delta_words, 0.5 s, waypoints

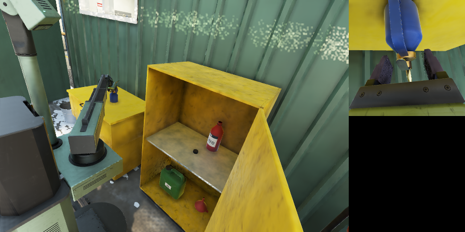R -505 618 1483, 10 78 62, -99 0 17, 66. Base. Camera 809, 7 48 88, 99 -14 0

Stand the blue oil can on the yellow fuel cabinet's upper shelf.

R right 3 away 20 tipaway 0
